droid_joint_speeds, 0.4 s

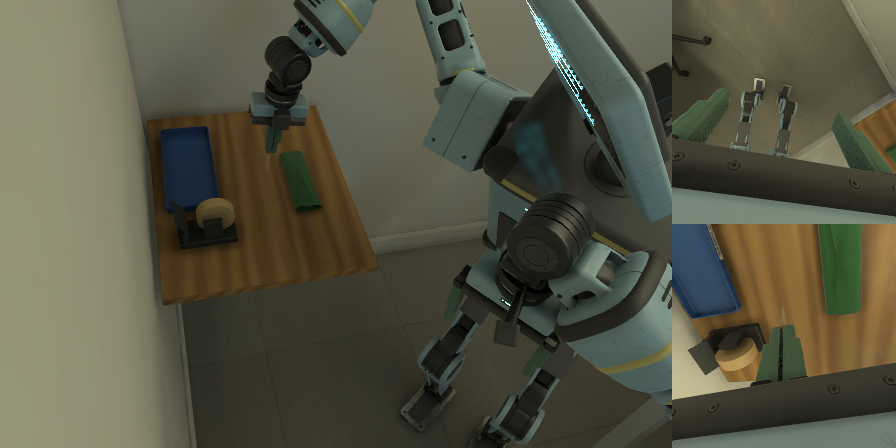R joints 56 140 -65 121 120 -42 -73, 228 -610 166, 13 -8 -99, -81 56 -15, 1. L joints 132 8 -68 92 -76 112 -92, 432 -8 335, 0 0 -100, 0 -100 0, 110. Torso joints 367. Base. Camera 891 35 963, -55 -37 -74, -64 76 10

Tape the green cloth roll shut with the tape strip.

[0.12, 0.15, -0.65, 0.26, -0.15, 0.23, -0.24, 1.00, -0.01, 0.00, 0.00, 0.00, 0.00, 0.00, 0.00, 0.00, 0.002, 0.000, 0.000, 0.000]
